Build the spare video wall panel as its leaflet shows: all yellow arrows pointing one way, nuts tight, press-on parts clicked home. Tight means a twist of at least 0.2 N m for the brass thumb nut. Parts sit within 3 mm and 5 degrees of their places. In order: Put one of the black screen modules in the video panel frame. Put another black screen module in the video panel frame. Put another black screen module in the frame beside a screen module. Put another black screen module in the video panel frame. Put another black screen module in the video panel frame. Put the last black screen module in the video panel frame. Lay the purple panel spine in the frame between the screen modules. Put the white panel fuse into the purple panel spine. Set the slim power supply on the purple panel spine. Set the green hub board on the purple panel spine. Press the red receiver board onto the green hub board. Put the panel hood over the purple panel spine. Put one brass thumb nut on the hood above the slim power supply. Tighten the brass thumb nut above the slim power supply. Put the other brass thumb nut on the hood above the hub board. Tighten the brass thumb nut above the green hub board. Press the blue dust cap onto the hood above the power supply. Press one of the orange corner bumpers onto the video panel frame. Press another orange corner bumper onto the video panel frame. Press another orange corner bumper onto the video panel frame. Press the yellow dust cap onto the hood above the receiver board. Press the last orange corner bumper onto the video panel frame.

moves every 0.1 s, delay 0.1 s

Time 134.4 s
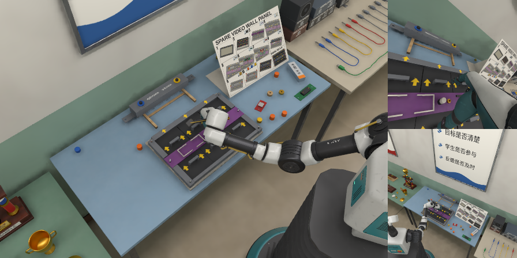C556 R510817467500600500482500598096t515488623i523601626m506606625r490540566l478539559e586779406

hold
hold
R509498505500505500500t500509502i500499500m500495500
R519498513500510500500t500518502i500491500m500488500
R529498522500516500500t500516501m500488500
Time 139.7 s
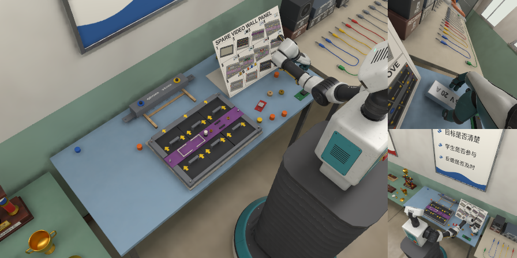C556 R630836568500600499594500535054t515512625i524581625m506581625r490540566l479539559e633780483

hold
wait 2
Rt500505500i500495500m500495500
hold
Rt500505500i500495500m500495500
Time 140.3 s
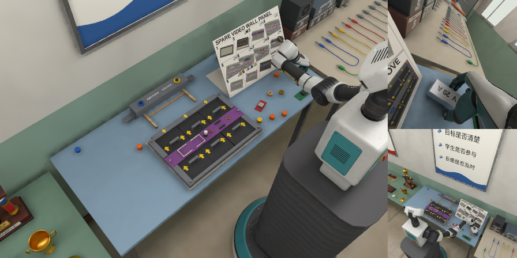C556 R630837568500600500594500535049t515515625i524579626m506579625r490540566l479539559e633780483

Rt500504500i500495500m500495500
Rt500504500i500495500m500495500
Rt500504500i500495500m500495500
Rt500504500i500495500m500495500
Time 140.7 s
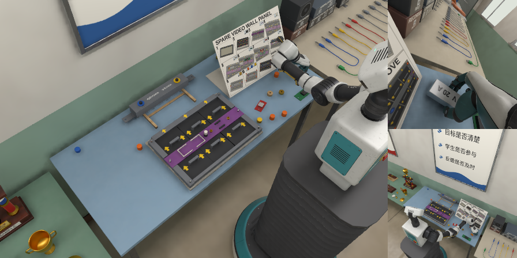C556 R630837568500600500594500535038t515520625i524573626m506573625r490540566l479539559e633780483

Rt500505500i500497500m500499500
Rt501509498i499496499m500497499r500500499l500500499
Rt501519495i499491498m500492497r500500497l500500498
Rt502526492i498487496m499488495l500500497
Rr500500497
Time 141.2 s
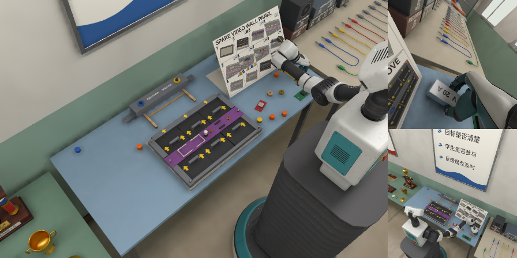C556 R630837568500600500594500535033t515523624i524570625m506571625r490540564l479539558e633780483

R500492499t502526493i499486497m499487496r500500497l501501497
R500482498m500487496r500500497
R500472497501497500500r500500497l501501498
R499468495501491500500i498486496r500500497l500500498
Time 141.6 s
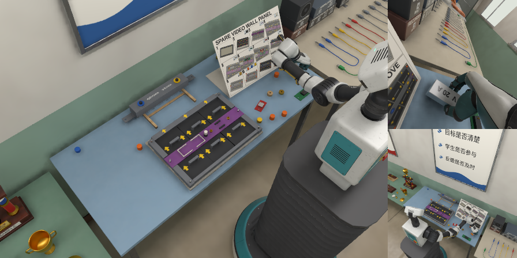C556 R630831568500600500593500536032t515523624i524570626m506570625r490540561l479540554e635781483

R498471491500483500500
R496482488500475500500r500501497l500500498
R495492486500471500500
R496495486500469500500
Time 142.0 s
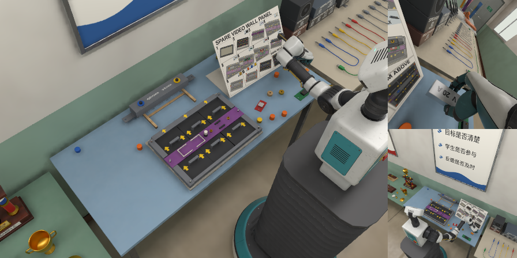C556 R628824564500600500577500564032t515522625i523569625m506570625r490541557l479540552e643789475

R496494486500469500500t503526492r500501499l500501499
R496495486500469500500
R495495486500469500500
R495495486500469500500r499502499l500501500
